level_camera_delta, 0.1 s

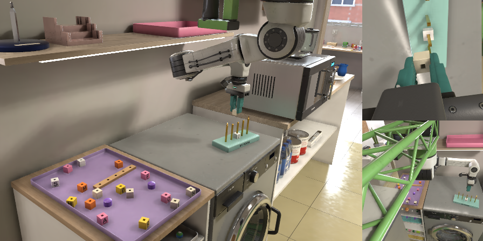R 265 461 1382, 0 100 -1, 72 0 -69, 23. Base. Camera 624, 1 35 94, 100 -3 0

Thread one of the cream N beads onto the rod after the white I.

R535499516501508499491
